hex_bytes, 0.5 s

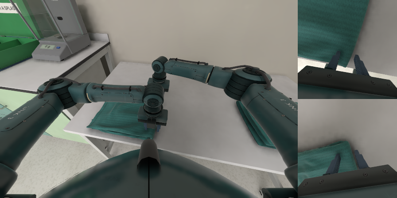R 50 423 424, -1 100 1, 98 1 -19, 44. L 15 423 226, 0 100 0, 98 0 -17, 44. Base. Head 0 46. Camera 463, 0 72 70, 100 0 0

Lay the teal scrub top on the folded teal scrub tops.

7E97E48D07FB7FB7E39897EA7F48D38008008009A8800800800800800
